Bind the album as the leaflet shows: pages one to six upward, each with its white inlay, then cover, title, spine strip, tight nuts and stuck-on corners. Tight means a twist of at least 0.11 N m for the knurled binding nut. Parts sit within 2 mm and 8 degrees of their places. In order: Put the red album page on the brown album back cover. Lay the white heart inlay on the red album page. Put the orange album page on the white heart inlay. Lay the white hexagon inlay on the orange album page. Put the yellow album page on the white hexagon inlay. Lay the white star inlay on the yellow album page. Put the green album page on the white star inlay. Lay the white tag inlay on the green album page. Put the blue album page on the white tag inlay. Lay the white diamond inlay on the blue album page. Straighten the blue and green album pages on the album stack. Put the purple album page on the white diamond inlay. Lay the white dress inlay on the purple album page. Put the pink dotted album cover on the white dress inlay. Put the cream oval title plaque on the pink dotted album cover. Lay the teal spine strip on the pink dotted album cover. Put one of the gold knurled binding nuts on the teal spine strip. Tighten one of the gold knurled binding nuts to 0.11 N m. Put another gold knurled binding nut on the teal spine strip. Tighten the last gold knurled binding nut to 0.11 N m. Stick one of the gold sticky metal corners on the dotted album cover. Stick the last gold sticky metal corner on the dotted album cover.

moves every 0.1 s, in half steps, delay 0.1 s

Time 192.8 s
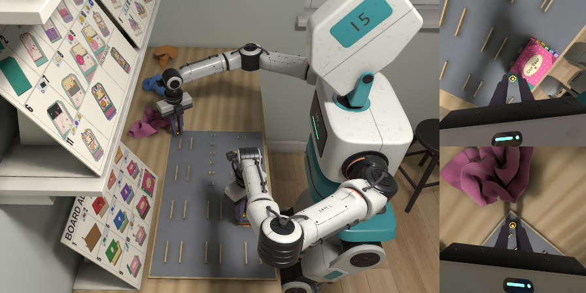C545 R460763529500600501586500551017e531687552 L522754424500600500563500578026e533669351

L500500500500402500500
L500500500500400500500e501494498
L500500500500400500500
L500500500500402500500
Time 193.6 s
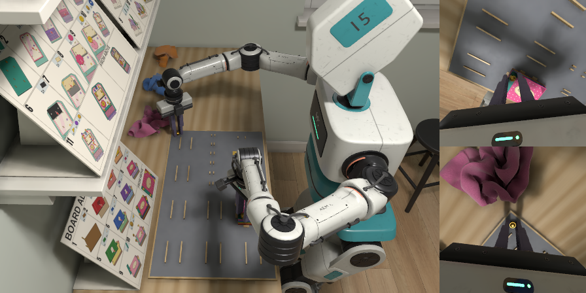C545 R460763529500600501586500551017e531687552 L522754424500600500436500576017e533668352

hold
hold
hold
L500500500500538500500
L500500500500576500500e500500500
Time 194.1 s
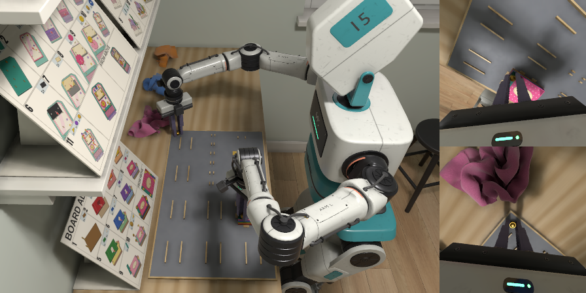C545 R460763529500600501586500551017e531687552 L522754424500600500444500583017e533668351

L500500500500590500500
L500500500500590500500
L500500500500590500500e500500500
L500500500500592500500
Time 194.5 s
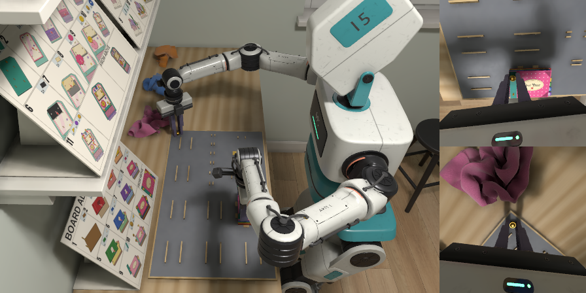C545 R460763529500600501586500551017e531687552 L522754424500600500500500600017e533669351

L500500500500592500500
L500500500500590500500e500500500
L500500500500586500500
L500500500500578500500
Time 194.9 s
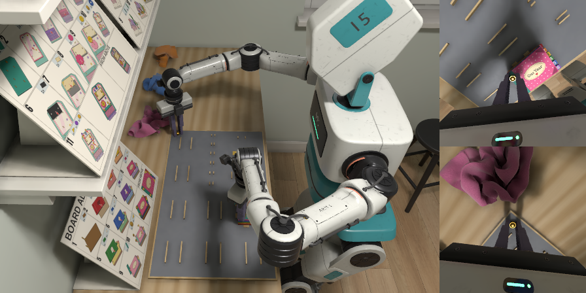C545 R460763529500600501586500551017e531687552 L522754424500600500569500572017e533669352

L500500500500558500500
L500500500500536500500
L500500500500518500500
L500500500500508500500
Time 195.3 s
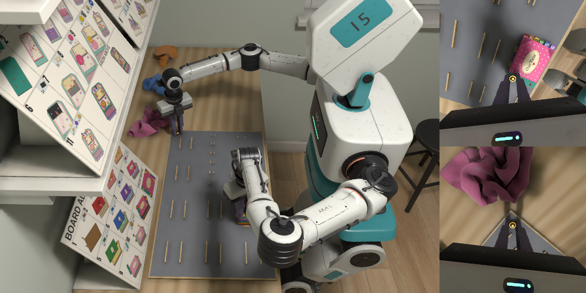C545 R460763529500600501586500551017e531687552 L522754424500600500588500548017e533670351

hold
hold
L500500500500500500510
hold
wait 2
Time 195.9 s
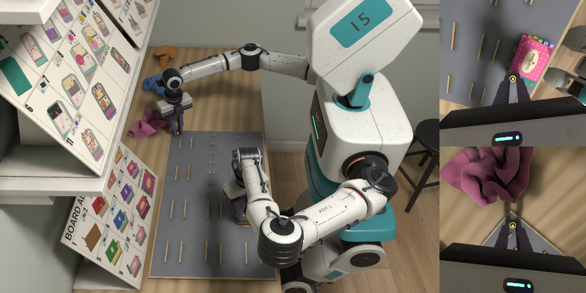C545 R460763529500600501586500551017e531687552 L522754424500600500588500547017e533670351

hold
hold
L500500500500456500500e501494498
L500500500500414500500
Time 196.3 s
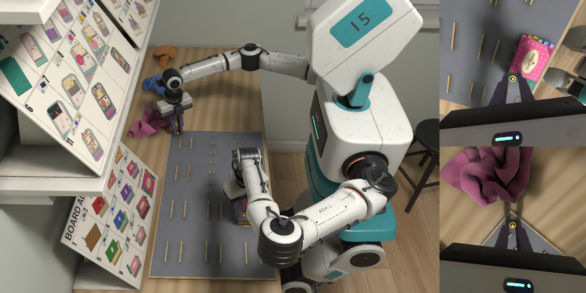C545 R460763529500600501586500551017e531687552 L522754424500600500581500558027e533669351

L500500500500408500500
L500500500500422500473e500494500
L500500500500454500500
L500500500
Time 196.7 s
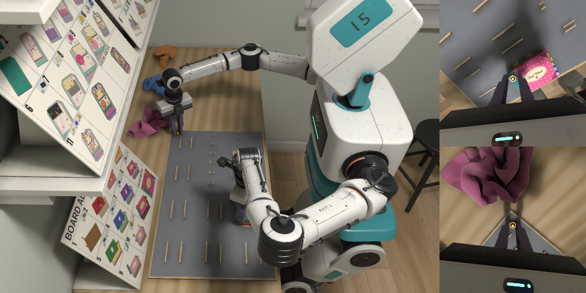C545 R460763529500600501586500551017e531687552 L522753424500600500539500592021e533669352

L500502500500498500500
hold
hold
L500502500500508500500
L500502500500512500500
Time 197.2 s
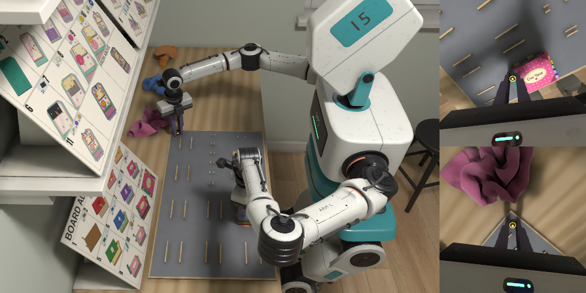C545 R460763529500600501586500551017e531687552 L522753424500600500538500592016e533669352

L501502498500510500500
hold
hold
L500502500500508500500
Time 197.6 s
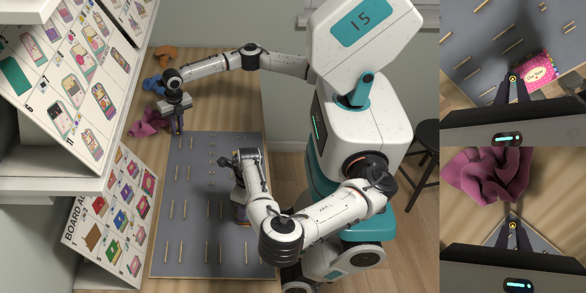C545 R460763529500600500586500551017e531687552 L522754424500600500543500590016e533669351

L500502500500512500500
L500500500500510500500
hold
hold
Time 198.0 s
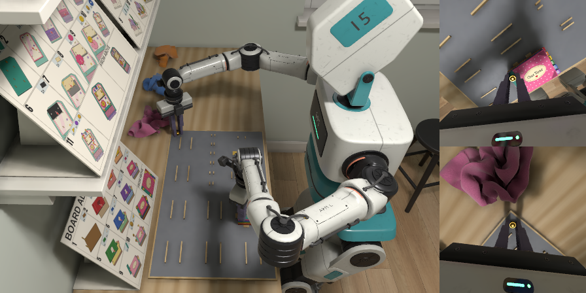C545 R460763529500600501586500551017e531687552 L522754424500600500548500588016e533669351

L500500500500506500500
L500500500500512500500
L500500500500510500500
hold
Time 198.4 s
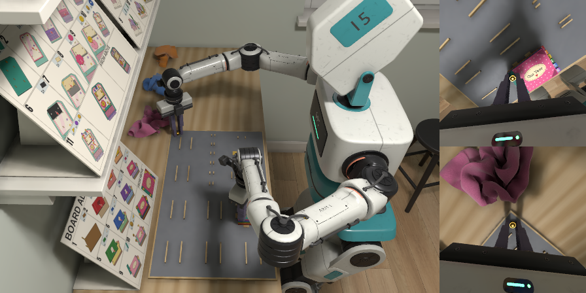C545 R460763529500600501586500551017e531687552 L522754424500600500553500585016e533669351

hold
L500500500500508500500
L500500500500512500500
L500500500500508500500
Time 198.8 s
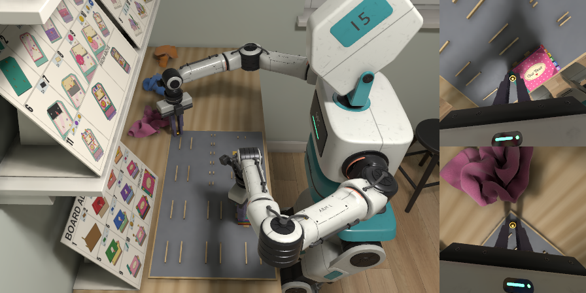C545 R460763529500600501586500551017e531687552 L522754424500600500557500582016e533669351

L500500500500504500500
hold
hold
L500500500500506500500
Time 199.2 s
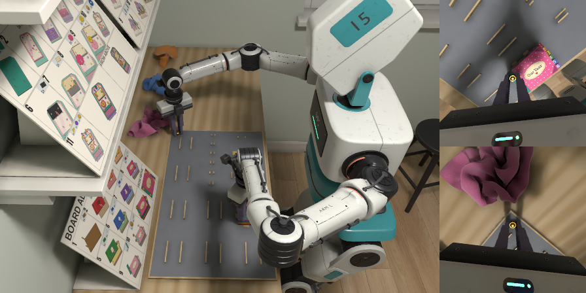C545 R460763529500600501586500551017e531687552 L522754424500600500559500581016e533669351

L500500500500512500500
L500500500500510500500
hold
hold
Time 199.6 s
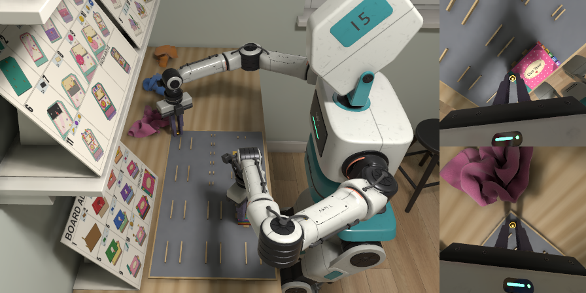C545 R460763529500600501586500551017e531687552 L522754424500600500563500577017e533669351

L500500500500508500500
L500500500500514500500
hold
hold
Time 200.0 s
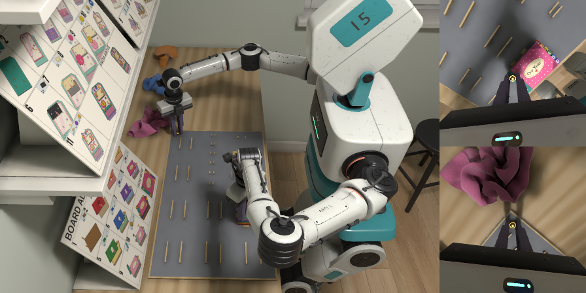C545 R460763529500600501586500551017e531687552 L522754424500600500568500574017e533670351

L500500500500508500500
L500500500500514500500
hold
hold
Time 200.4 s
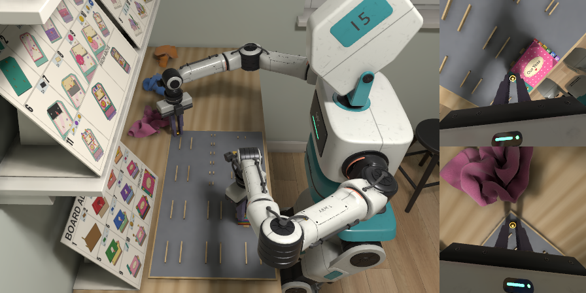C545 R460763529500600501586500551017e531687552 L522754424500600500572500569017e533670351

L500500500500508500500
L500500500500514500500
hold
L500500500500504500500
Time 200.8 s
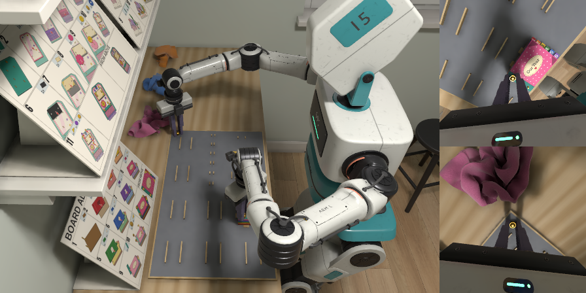C545 R460763529500600501586500551017e531687552 L522754424500600500576500565017e533670351

hold
hold
L500500500500500500510
hold
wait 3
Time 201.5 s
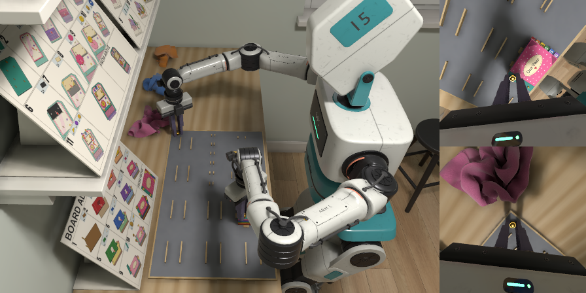C545 R460763529500600501586500551017e531687552 L522754424500600500576500565024e533670351

hold
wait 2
R500472500 L500482500e504486498
R503448495500496500500 L495464497500498500500e508476496
R523450467500480500500 L467464477500480500500e516482484
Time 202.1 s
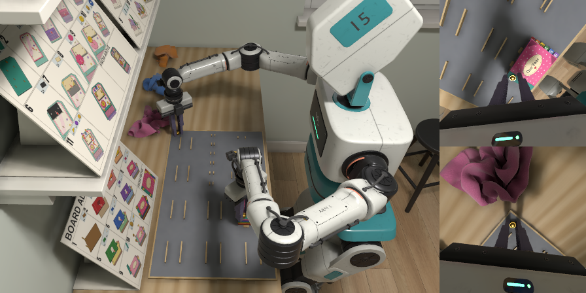C545 R460761529500600501586500551017e531686553 L522752424500600500576500565027e533669351

R545468439500460500500 L435474457500460500500
R559476417498446499500 L412482441500448500500
R568474403500438497500 L401488433500440500500
R571476399500434497500e496486492 L397496428500436500500e509504487
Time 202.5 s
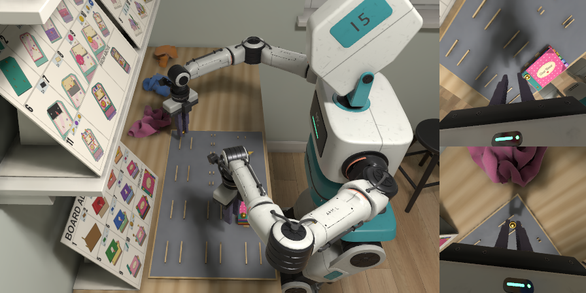C545 R471751515499600500565500576017e533682556 L507745413500600500552500585027e538667345

R572478397500432497500e490484486 L399504429499438502500e501502498
R572482397500432497500 L414510442499448502500
R572484397500434497500 L433512456499460502500
R572486397498434499500 L456510472499474502500
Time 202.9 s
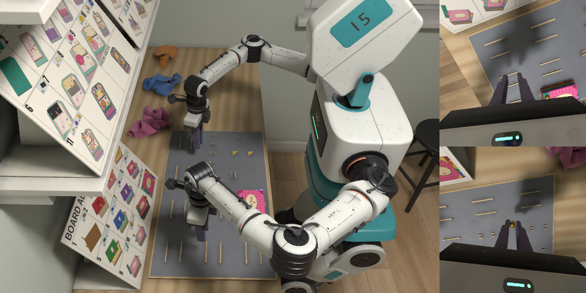C545 R487747492499600501519499598017e531679551 L487746399501600501512499599027e538669345

R572490397498434499500 L476506486499486502500
R574494398500434497500e476492444 L490502493499494502500
R572496397500434497500e476490434
R572498397500432500500
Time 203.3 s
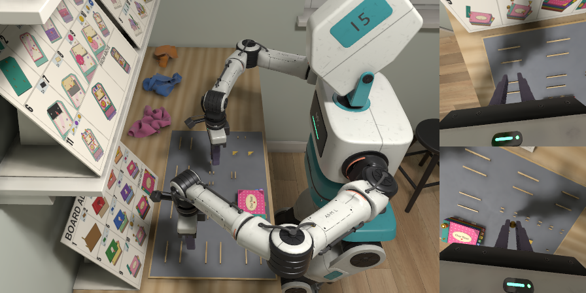C545 R503745470500600501468499595017e525678539 L482747396501600500502500600027e537670346

R572500397500432500500
R571504399498434499500
R571508399498434499500
R571510399498434499500
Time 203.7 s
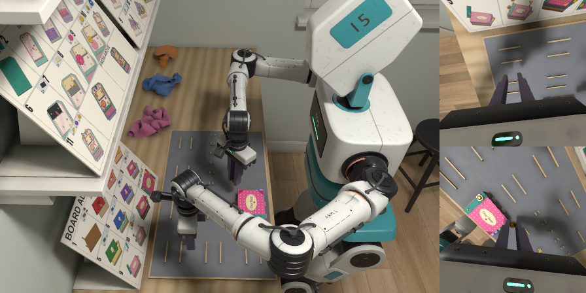C545 R519745447500600501425499566017e522679519 L482747396500600500502500600027e537670346

R569512402498438499500e503504399
R558512418498448499500e507502417
R544512438498460499500
R526508462498476499500
